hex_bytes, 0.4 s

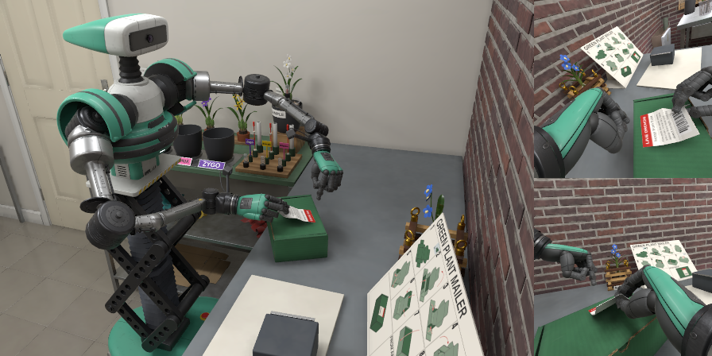R 27 674 1127, 84 48 25, 50 -53 -69, 0, tips 15 41 123, 23 51 125, 6 51 125, -10 43 56, -22 42 50. L 135 654 1164, -19 93 -31, -43 20 88, 0, tips 21 -44 80, 18 -48 125, 6 -43 74, -10 -41 66, -22 -39 60. Base. Camera 1650, -2 45 89, 100 4 0

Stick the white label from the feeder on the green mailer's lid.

8017FD817800800800FFF8008008008008008008008008008008008008008008008C28E8A2A800800800FFF800800800800800800800800800800800800800800800800800800
